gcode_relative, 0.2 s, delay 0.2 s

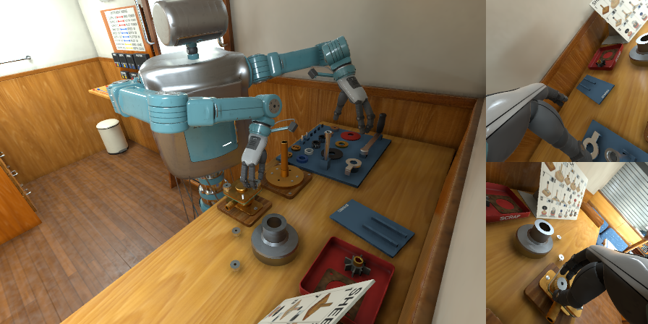R 415 32 944, 0 0 -100, 48 -87 0, 32, tips 16 23 124, 24 69 126, 6 70 126. L 444 357 1052, 0 0 -100, -100 0 0, 96, tips 15 12 123, 24 -106 124, 6 -106 125. Base. Camera 959 -231 1397, -78 33 -54, 44 89 -9

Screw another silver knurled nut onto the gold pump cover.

T1 G91 G1 X0.5 Y0.4 Z0.2 A0.0 B0.0 C23.4 S31.6
